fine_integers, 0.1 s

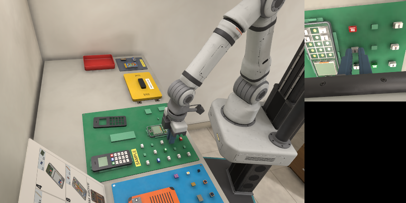R 405 209 22, 0 0 -100, -31 95 -1, 11. Camera 533 767 645, -5 -78 -62, -100 -1 9
40457,20905,2237,-4856,31019,-83,1116

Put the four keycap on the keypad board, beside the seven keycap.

40467,20909,2716,-4853,31019,-83,925
